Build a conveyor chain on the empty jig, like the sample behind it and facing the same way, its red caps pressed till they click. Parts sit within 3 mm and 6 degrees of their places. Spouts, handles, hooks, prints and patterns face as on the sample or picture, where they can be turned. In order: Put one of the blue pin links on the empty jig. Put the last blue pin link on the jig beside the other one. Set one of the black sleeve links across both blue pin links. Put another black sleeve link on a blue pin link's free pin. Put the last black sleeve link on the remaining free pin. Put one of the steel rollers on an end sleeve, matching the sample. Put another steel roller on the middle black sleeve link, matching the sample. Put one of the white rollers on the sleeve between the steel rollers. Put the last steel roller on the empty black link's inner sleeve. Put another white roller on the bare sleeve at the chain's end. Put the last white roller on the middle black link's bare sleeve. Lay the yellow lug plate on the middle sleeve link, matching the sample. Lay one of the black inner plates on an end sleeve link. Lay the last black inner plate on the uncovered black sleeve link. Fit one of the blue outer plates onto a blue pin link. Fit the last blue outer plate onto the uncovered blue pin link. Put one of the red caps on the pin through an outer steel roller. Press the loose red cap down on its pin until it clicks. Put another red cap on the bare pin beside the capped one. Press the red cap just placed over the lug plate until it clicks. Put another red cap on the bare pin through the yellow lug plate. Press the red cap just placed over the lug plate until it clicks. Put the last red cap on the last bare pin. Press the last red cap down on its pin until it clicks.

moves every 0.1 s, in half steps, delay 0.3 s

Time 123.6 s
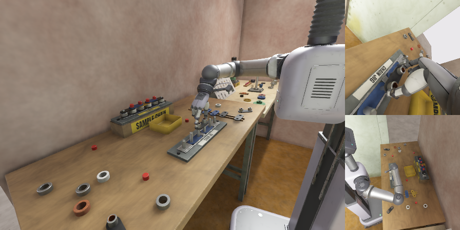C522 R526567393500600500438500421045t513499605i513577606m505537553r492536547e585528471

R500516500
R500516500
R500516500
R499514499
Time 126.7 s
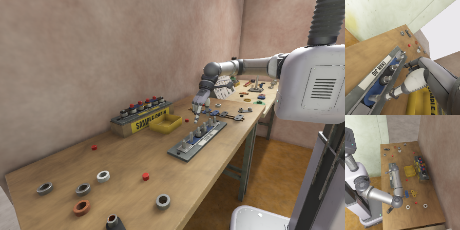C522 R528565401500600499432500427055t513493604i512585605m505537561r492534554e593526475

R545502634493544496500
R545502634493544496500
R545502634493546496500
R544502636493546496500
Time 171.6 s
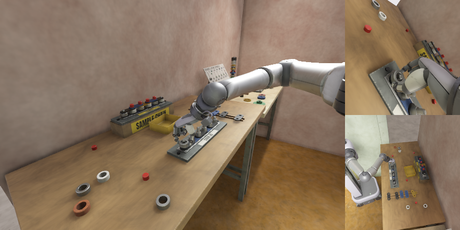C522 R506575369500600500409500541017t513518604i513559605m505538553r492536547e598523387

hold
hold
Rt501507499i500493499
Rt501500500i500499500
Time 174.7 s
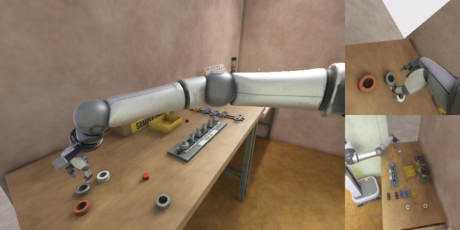C522 R436573329500600500409500541029t513511604i513568606m505536562r492534555e528525348

R500502500
hold
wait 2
R500506500
R500510500
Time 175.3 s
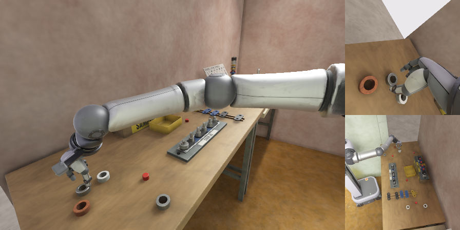C522 R435575329500600500409500541029t513511604i513568606m505536562r492534555e528526347

R500520500
R500524500
R500530500
R500530500
R501526499
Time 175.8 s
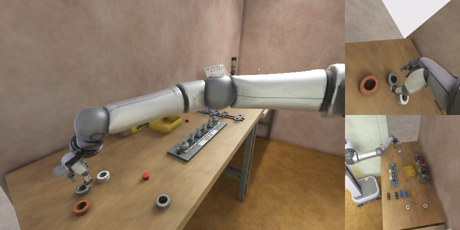C522 R435577329500600500409500540029t513511604i513568606m505536562r492534555e528526347

R501518499t500505500i500496500
R500510500i500495500
R500506500t500505500i500495500
Rt500504500i500494500
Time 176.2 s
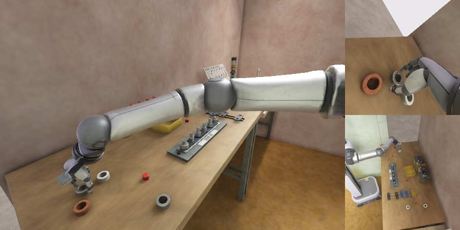C522 R435581329500600500409500541029t513511604i513568606m505536562r492534555e527528347

Rt500504500i500494500
Rt500504500i500493500
Rt500502500i500496499
Rt500507499i501491498m500500499r500500499
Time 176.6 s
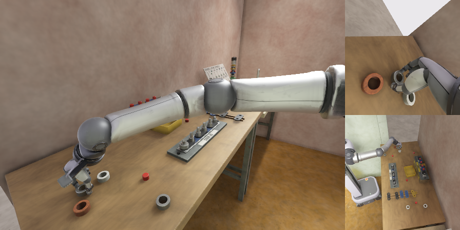C522 R435582329500600500409500541020t513516604i513561606m505536562r492534555e527529346

Rt501513497i502486496m500500497r500500497
Rt501515497i502485496
Rt501516497i502484496m500500497
Rt500511498i501489498m500500497r500500498
Rt500507499i500493499r500500498
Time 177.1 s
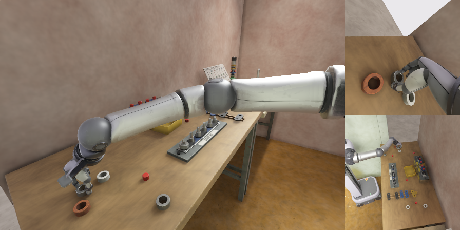C522 R435582329500600500409500541018t513517605i513559606m505536561r492534554e527529346

Rm500500497r500500498
Ri501492498r500500498
Rm500501498r500501498
hold
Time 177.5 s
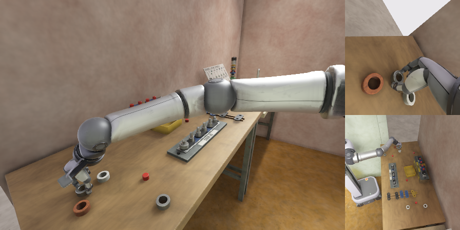C522 R435582329500600500409500541018t513517605i512559606m505536557r492534551e527529346

hold
R503494500
R504482501
R514460508e512486525
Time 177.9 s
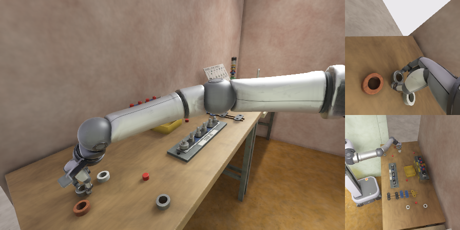C522 R435582329500600500409500541018t513517605i512559606m505537554r492535549e527529346

R529442519e522474544
R552426535e538462571
R576420551t500509498i501491498r500501499e560456591
R594430563t501511498i502489498m500500499e576460600
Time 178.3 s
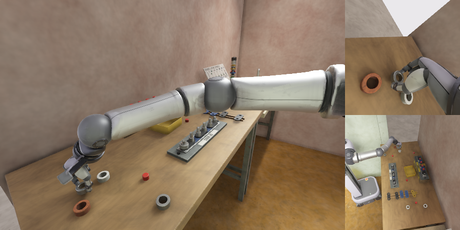C522 R436579330500600500409500541019t513517605i512559605m505537554r492535549e528528348

R606448568t501512497i502488497e592470601
R612470571t501513497i502487497r500500499e599482594
R613486572t501515497i502485496e604496585
R615496573
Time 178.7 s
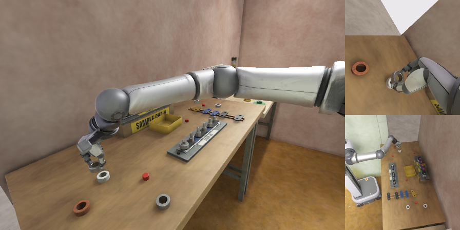C522 R446567337499600500409499541018t513517605i512559605m505537554r492536548e536522361

R615500573
R613502572m500501499
R613502572
R612502573e626508537
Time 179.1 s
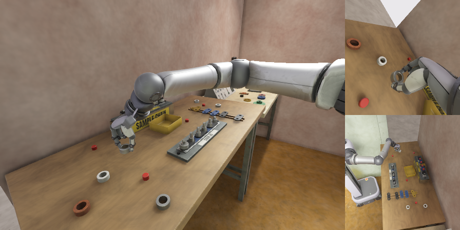C522 R464563349499600500409499541018t513518604i513558606m505537553r492536547e553520377

R612502573
R610502572500502497500
R610500572
R612500571
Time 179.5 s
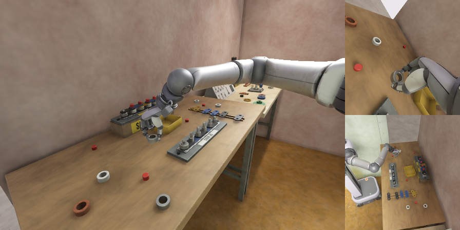C522 R483563362499600500409499540018t513518604i513558606m505538553r492536547e574520385

R610500572
R607502569
R599502564
R578504551
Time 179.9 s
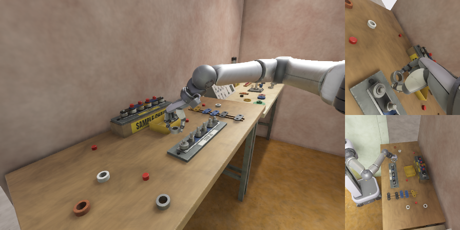C522 R502563375500600500409500541018t513518604i513558606m505538553r492536547e596521388

R557506536
R533514520
R516518509
R506516503t502515497
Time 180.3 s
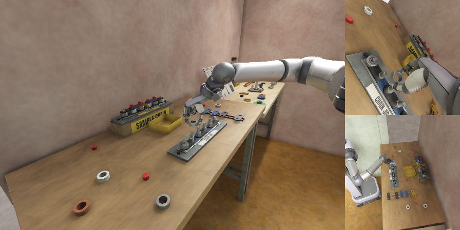C522 R518563386500600500409500541018t513518604i513558606m505538553r492536547e615522384

hold
hold
hold
hold
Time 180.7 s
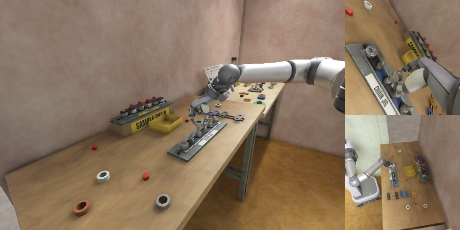C522 R523565389500600500409500541018t513518604i513559606m505538553r492536547e619523382

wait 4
R497500497
hold
hold
R499502499
hold
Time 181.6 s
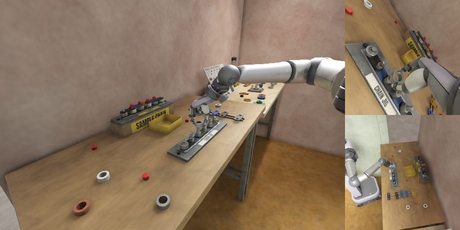C522 R523565389500600500409500541018t513518605i513559606m505538553r492536547e619523382

hold
R500504500
R499506501
R499508504
R499510501
R500512500
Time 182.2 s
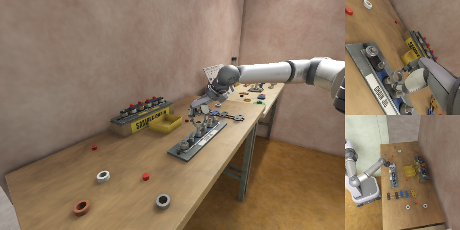C522 R522565389500600500409500541018t513518605i513559606m505538553r492536547e619523382

R499514499
R499514499
R499514499
R500514497
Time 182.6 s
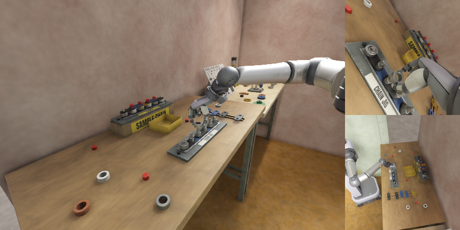C522 R522567389500600500409500541018t513518605i513559606m505538553r492536547e619523382

R500514497
R500514497
R499514499
R499514499
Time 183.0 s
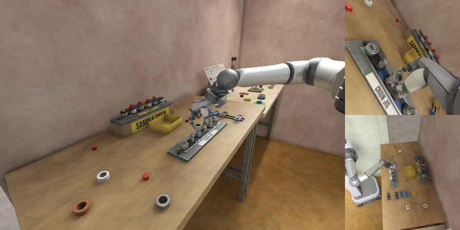C522 R522569389500600500409500541018t513518605i513559606m505538553r492536547e619523382

R499514499
R500514500
R501514499
R501514499
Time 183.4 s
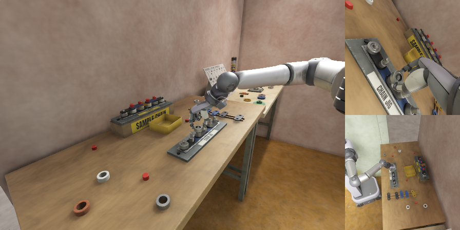C522 R522571389500600500409500541018t513518605i513559606m505538553r492536547e618523382

R500514497
R499514499
R499514499
R499514499
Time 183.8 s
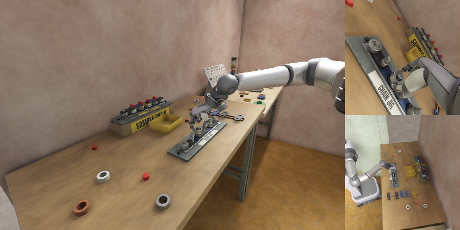C522 R522573389500600500409500541018t513518605i513559606m505538553r492536547e618523382

R499514499
R500512497
hold
hold
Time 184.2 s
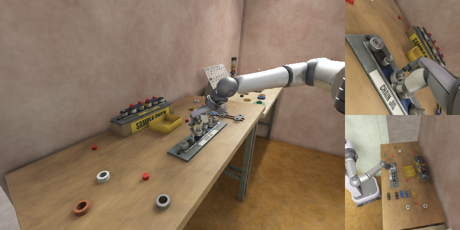C522 R522575389500600500409500541018t513518605i513559606m505538553r492536547e618523382

R500504500
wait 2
Rt502511497i501489497
R499502499t500504499i500496499
Rt500499500i500501500
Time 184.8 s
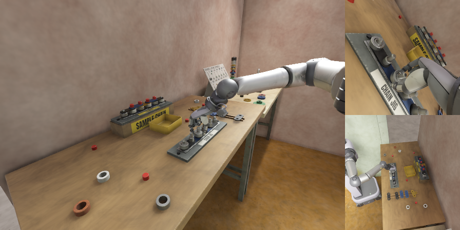C522 R522577389500600500409500541018t513518605i513559606m505538553r492536547e618523382

R499498499t499498500i500502500
R499486499t500497500i501503500
R499472499t500499500i501501500
R496450496t500495500i500506500m500500501r500500501
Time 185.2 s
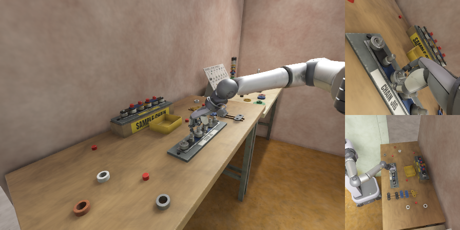C522 R522577389500600500409500541020t514516604i513560606m505538553r492536547e618523382

R487436491i499507500m500499504r500499504
R462442476t499496500i499506500m500500505r500498505
R439462460m500500505r500498505
R413482447m500500505r500499504
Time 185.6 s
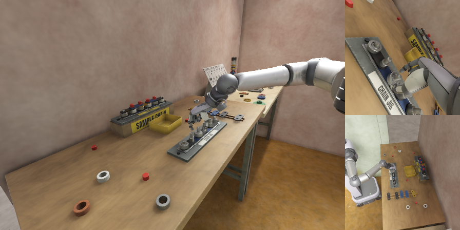C522 R522571389500600500409500541026t513513604i513564606m505538553r492536548e618523382

R397494438m500499504r500500503e388494527
R388498432m500499503e375496521
R387500428m500499502e367498511
R387500428t500501500e368496501
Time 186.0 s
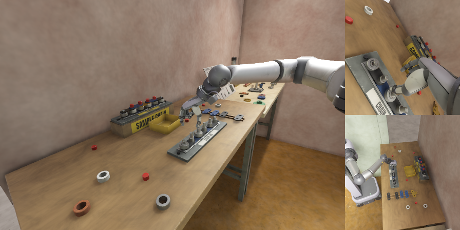C522 R511564383500600500409500541030t513510604i513568606m505538560r492533554e610522385

R385502427e369498491
R385502427
R387504428
R387502428
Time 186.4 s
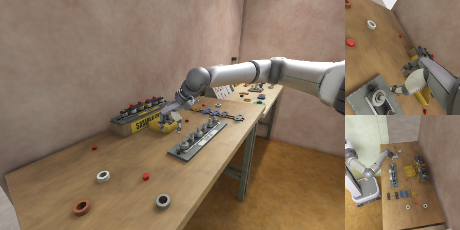C522 R495564373501600500409501541030t513510604i513568606m505536562r492534555e588521388

R387502428
R387500428e383502441
R387502428
R390514431
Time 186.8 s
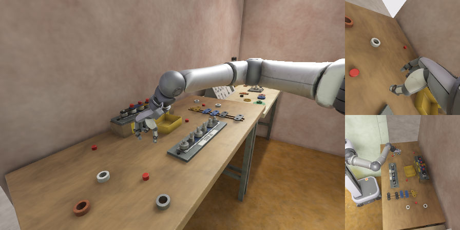C522 R474564359501600500409501541029t513511604i513568606m505536562r492534555e566520383

R395528433
R413544444500498503500
R435554459
R462552476
